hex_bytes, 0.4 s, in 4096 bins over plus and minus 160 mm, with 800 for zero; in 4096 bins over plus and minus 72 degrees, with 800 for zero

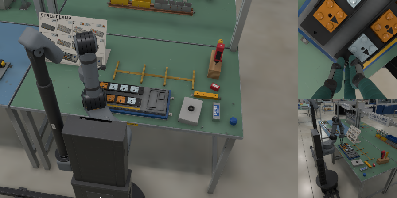R -268 1387 1213, 1 100 0, 98 -1 -18, 12. Base. Camera 1453, 3 76 65, 100 -3 0

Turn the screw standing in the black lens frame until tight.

8098017FF7FE8007F4FF2800800800
